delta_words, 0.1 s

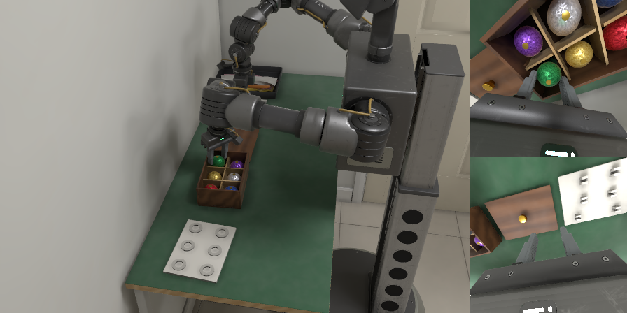R -5 966 1602, 0 100 0, 20 0 98, 45. L -98 1047 1361, -9 99 11, -80 0 -60, 46. Base. Camera 1120, -2 61 79, 100 4 0

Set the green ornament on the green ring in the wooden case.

L right 1 down 5 close 1
